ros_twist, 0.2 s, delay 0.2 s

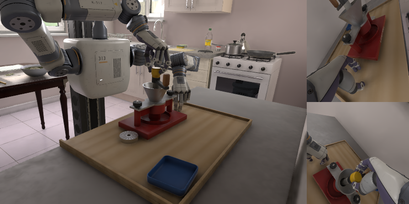R 463 -30 1057, 0 -1 -100, 90 43 0, 26, tips 15 27 124, 24 68 125, 5 67 124, -9 40 60, -21 40 54. L 424 154 857, 0 0 -100, -76 65 0, 39, tips 15 -20 125, 24 -73 125, 6 -74 125, -10 -40 66, -21 -39 59. Base. Camera 1004 -589 1210, -66 67 -34, 70 71 3

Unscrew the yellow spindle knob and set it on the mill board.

right_twist: {linear: {x: -0.001, y: -0.001, z: 0.001}, angular: {x: 0.00, y: -0.01, z: 0.05}}
right_gripper: {position: 0.011}
right_thumb: {thumb_x: -0.005, thumb_y: -0.035, thumb_z: 0.025}
right_index: {index_x: -0.002, index_y: 0.019, index_z: 0.010}
right_middle: {middle_x: 0.005, middle_y: 0.023, middle_z: 0.011}
right_ring: {ring_x: 0.000, ring_y: 0.005, ring_z: -0.008}
right_little: {little_x: -0.002, little_y: 0.005, little_z: -0.005}
left_twist: {linear: {x: 0.000, y: 0.000, z: 0.000}, angular: {x: 0.00, y: 0.00, z: 0.00}}
left_gripper: {position: 0.041}
left_thumb: {thumb_x: 0.000, thumb_y: 0.000, thumb_z: 0.000}
left_index: {index_x: 0.000, index_y: -0.006, index_z: -0.004}
left_middle: {middle_x: 0.000, middle_y: 0.000, middle_z: 0.000}
left_ring: {ring_x: 0.000, ring_y: 0.000, ring_z: 0.000}
left_little: {little_x: 0.000, little_y: 0.000, little_z: 0.000}
cmd_vel: {linear: {x: 0.000, y: 0.000}, angular: {z: 0.00}}
